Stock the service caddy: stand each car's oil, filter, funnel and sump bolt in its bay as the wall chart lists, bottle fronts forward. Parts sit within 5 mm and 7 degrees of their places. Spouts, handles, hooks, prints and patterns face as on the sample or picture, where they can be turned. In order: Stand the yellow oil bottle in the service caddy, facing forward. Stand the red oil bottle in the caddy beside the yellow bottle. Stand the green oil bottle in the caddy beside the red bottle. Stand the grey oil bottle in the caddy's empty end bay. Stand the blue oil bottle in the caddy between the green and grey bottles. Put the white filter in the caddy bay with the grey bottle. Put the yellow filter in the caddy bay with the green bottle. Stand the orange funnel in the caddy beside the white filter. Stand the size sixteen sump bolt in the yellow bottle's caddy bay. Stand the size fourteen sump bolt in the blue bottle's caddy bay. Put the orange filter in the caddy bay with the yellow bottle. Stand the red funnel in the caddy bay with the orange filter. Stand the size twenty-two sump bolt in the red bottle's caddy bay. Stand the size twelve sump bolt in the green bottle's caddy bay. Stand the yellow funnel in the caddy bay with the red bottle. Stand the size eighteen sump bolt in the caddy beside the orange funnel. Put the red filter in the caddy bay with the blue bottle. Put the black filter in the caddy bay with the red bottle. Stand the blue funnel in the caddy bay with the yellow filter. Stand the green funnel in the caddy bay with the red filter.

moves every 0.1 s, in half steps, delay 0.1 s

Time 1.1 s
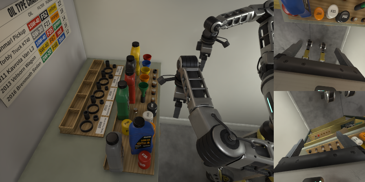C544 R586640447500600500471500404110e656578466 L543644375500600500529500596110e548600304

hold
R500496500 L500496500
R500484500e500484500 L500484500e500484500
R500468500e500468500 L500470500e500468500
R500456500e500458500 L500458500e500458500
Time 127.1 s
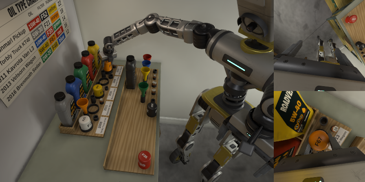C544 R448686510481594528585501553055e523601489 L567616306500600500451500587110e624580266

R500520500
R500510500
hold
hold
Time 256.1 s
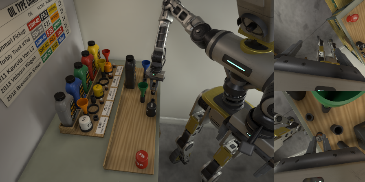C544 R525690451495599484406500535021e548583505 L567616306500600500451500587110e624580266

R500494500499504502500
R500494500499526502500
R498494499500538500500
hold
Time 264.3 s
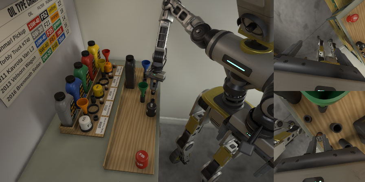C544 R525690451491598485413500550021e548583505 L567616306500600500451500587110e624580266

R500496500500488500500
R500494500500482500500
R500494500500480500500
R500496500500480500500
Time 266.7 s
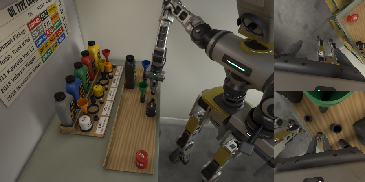C544 R525690451493599485410500543021e548582505 L567616306500600500451500587110e624580266

R500496500499480502500
R500496500499478502500
R500496500500478500500
R500496500500476500500
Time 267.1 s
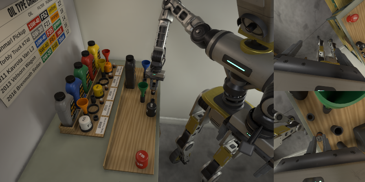C544 R525690451495598483405501530021e548582505 L567616306500600500451500587110e624580266

hold
R500496500499500502500
R500496500499512502500
R500494500500518500500
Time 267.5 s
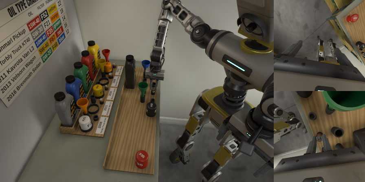C544 R525690451496598483403500525021e547582504 L567616306500600500451500587110e624580266

R500494500500520500500
R500494500500520500500
R500496500500522500500
R500496500500524500500
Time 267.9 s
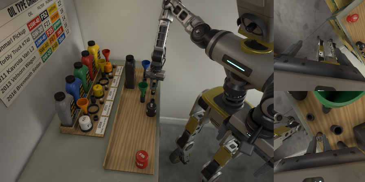C544 R525690451494598484407500536021e548582505 L567616306500600500451500587110e624580266

R500496500500524500500
R500496500500524500500
hold
R500496500500498500500
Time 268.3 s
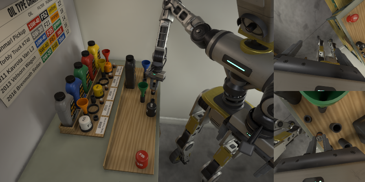C544 R525690451491598485413500550021e548582505 L567616306500600500451500587110e624580266

R500494500500486500500
R500494500500482500500
R500496500500482500500
R500496500500482500500
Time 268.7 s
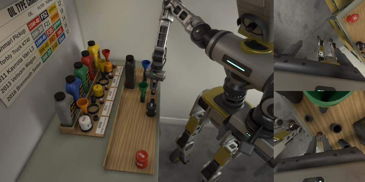C544 R525689451493598484410500543021e548582505 L567616306500600500451500587110e624580266

R500496500500480500500
R500496500499478502500
R500496500499478502500
R500496500500478500500
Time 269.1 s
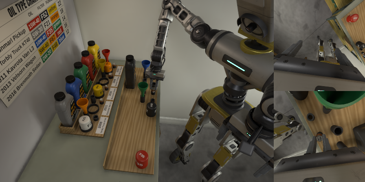C544 R525689451495598483405501532021e548581505 L567616306500600500451500587110e624580266

R500496500502484501500
R500496500501498502500
R500496500499508502500
R500496500500514500500
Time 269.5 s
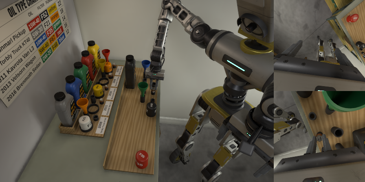C544 R525689451496599483403500526021e547581504 L567616306500600500451500587110e624580266

R500496500500514500500
R500496500500516500500
R500496500500514500500
hold
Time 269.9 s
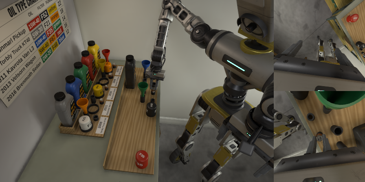C544 R525689451494599484406500534020e548581505 L567616306500600500451500587110e624580266

hold
R500498500500504500511
R500500500
R500504500500498500500
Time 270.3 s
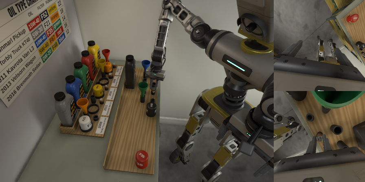C544 R525689451494599484407500537031e548581505 L567616306500600500451500587110e624580266

R502510501500496500500
R502508501500496500500
hold
hold
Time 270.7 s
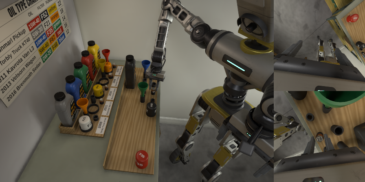C544 R525691451494599484406500535031e547582504 L567616306500600500451500587110e624580266

R500500500500500500469
hold
hold
hold
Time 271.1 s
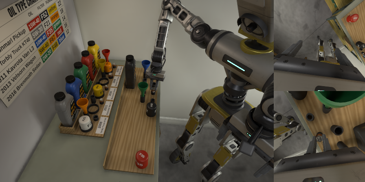C544 R525690451494599484406500535020e547582504 L567616306500600500451500587110e624580266

hold
R500500500500494500500
R500498500500486500500
R500496500500480500500
R500496500500478500500
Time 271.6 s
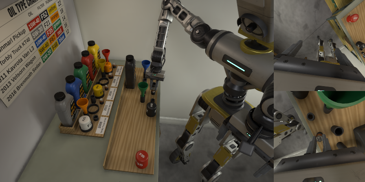C544 R525690451495599484404500529021e547582504 L567616306500600500451500587110e624580266

R500496500499478502500
R500494500499478502500
R500494500500478500500
R500496500500478500500
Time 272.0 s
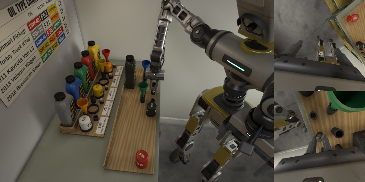C544 R526690451497598483401500517021e547582504 L567616306500600500451500587110e624580266

R500496500499478502500
R500496500499480502500
R500496500500480500500
R500496500500478500500
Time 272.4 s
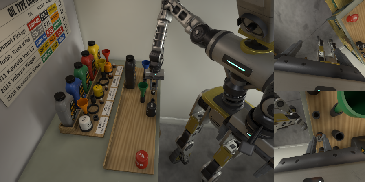C544 R526690451500598482400500504022e546581504 L567616306500600500451500587110e624580266

R500496500499480502500
R500496500499480502500
R500496500502480501500
R500496500502482501500
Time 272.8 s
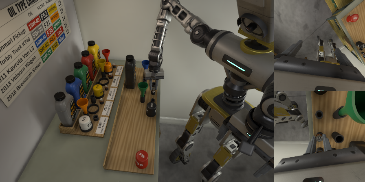C544 R526690451502598483401500489023e545581504 L567616306500600500451500587110e624580266

R500496500500496500500
R500496500500510500500
R500496500500518500500e511500505
R500494500500520500500
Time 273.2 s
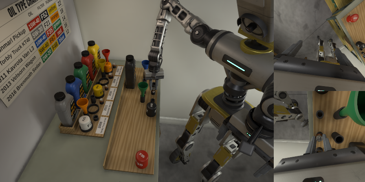C544 R526690452502599483400500490023e545581504 L567616306500600500451500587110e624580266

R500494500500520500500
R501494498500520500500
R501494498500518500500
R501494498498518501500
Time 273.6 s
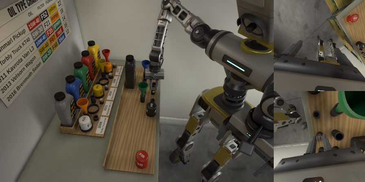C544 R526690452499599483400500507022e547582504 L567616306500600500451500587110e624580266

R500494500498518501500
R500494500500518500500
R500496500500518500500
R500496500500520500500
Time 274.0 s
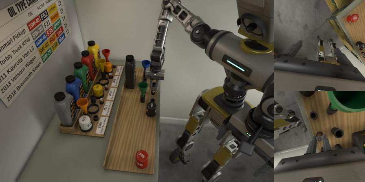C544 R526690452497599483402500519021e547581504 L567616306500600500451500587110e624580266

R500496500500520500500
R500496500500522500500
R500496500500524500500
R500496500500524500500
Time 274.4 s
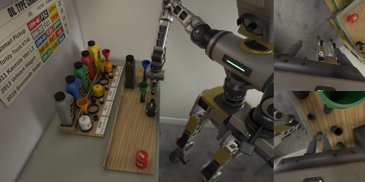C544 R525690451494598484405500532021e548582505 L567616306500600500451500587110e624580266

R500496500500524500500
R500496500500524500500
R500496500501522498500
R500496500501520498500
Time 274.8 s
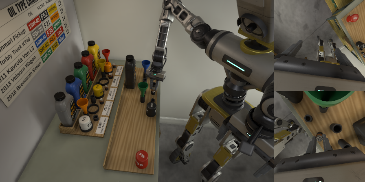C544 R525689451492598485411500546022e548582505 L567616306500600500451500587110e624580266

R500496500500508500500
R500496500499492502500
R500496500499484502500
R500494500500482500500
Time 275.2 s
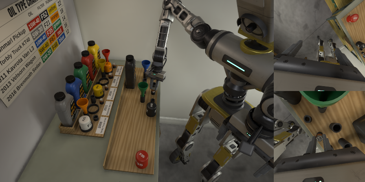C544 R525689451491598485412500547022e548582505 L567616306500600500451500587110e624580266

R500494500500482500500
R500494500500484500500
R502496501500484500500
R499500502500482500500
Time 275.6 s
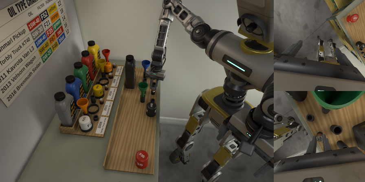C544 R525689451494598484406500535020e548581505 L567616306500600500451500587110e624580266

R499500502500482500500
R502500501500484500500
R500500500500484500500
R500500500500482500500
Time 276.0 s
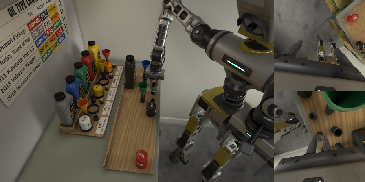C544 R525689451496598483403500522020e548581504 L567616306500600500451500587110e624580266

R500500500500482500500
R501498498500484500500
R501498498500484500500
R502500501500482500500
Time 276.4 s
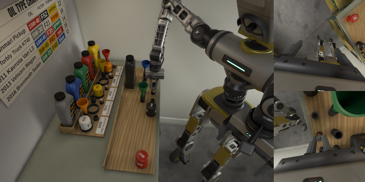C544 R525688451498598483400500509020e547581504 L567616306500600500451500587110e624580266

R501500502500482500500
R500500500500484500500
R500500500500484500500
R500500500500484500500
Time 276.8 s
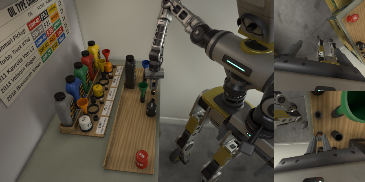C544 R526689451501598483400500496020e547580504 L567616306500600500451500587110e624580266

hold
hold
hold
R500496500
R500494500
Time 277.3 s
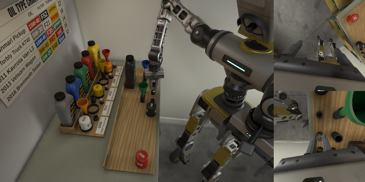C544 R526689451502599483400500490020e546581504 L567616306500600500451500587110e624580266

R500492500
R500490500
R500488500
R500488500
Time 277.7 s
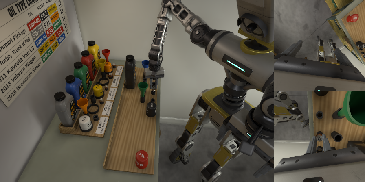C544 R526687451502598483400500490020e547579504 L567616306500600500451500587110e624580266

R500492500
R500498500
R500504500
R500508500
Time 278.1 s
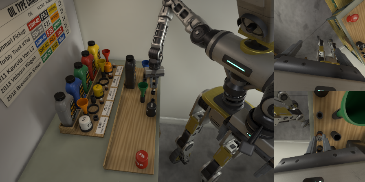C544 R526685451502599483400500490020e548578504 L567616306500600500451500587110e624580266

hold
hold
hold
R500490500
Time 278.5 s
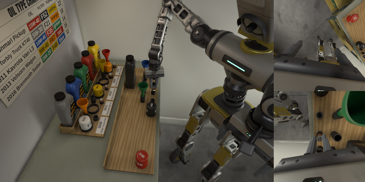C544 R526686451502598483400500490020e547579504 L567616306500600500451500587110e624580266

R500478500
R498460501
R491444504e536468504
R474434505
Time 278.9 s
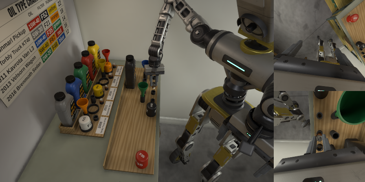C544 R525680452502599483400500490020e550575504 L567616306500600500451500587110e624580266

R455430506
R432440497500506500500
R413454484500514500500
R402472470500530500500
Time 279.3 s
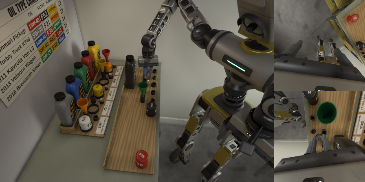C544 R513666452501599483400500494020e555571505 L567616306500600500451500587110e624580266

R399488461500546500500
R399498452500556500500
R400506449499560502500
R403512447501562502500
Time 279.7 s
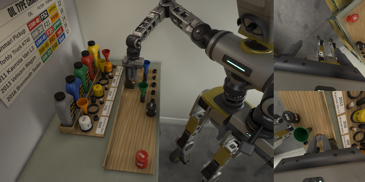C544 R491663442496598483404501529020e542585503 L567616306500600500451500587110e624580266

R403516445502562501500
R404520443499562502500e432584439
R407522440499562502500e434570427
R411526439501562502500
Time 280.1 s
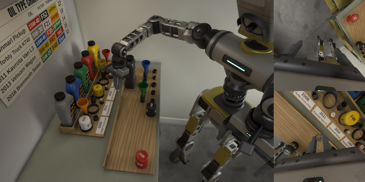C544 R470667430489598487429501570020e527605492 L567616306500600500451500587110e624580266

R414530438501562502500
R419534435501562502500
R424536432501562502500
R437540430501560502500
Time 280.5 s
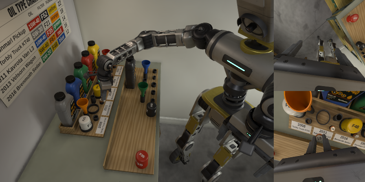C544 R452674416485599494470501595020e514617472 L567616306500600500451500587110e624580266

R451542432501556502500
R470536446501544502500
R486526463501528502500
R493512481499514502500
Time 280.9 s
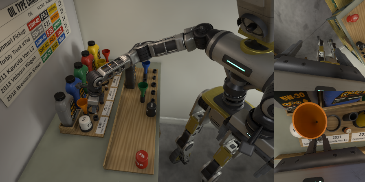C544 R443683402484599502509500600020e507623447 L567616306500600500451500587110e624580266

R497502495499504502500
R500500500
hold
hold
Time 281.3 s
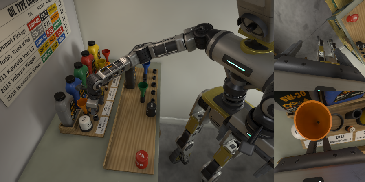C544 R442684401483599502511500599020e507623446 L567616306500600500451500587110e624580266

hold
R500508500
R501516502
R501526502
R501532502
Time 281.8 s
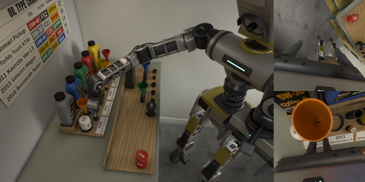C544 R443685401483599502511500599020e507624446 L567616306500600500451500587110e624580266

R502530501
R500520500
R501512498
R501502498
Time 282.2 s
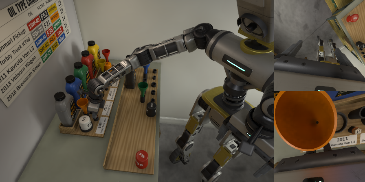C544 R443692402483598502511500599020e508626444 L567616306500600500451500587110e624580266

hold
hold
R502498499500500500519
hold
R500500500
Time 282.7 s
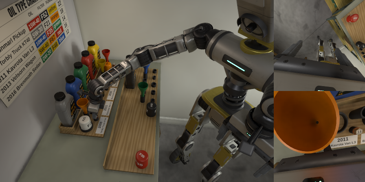C544 R443692402483598502511500599025e508626445 L567616306500600500451500587110e624580266

hold
R500496500
R500486500
R500472500
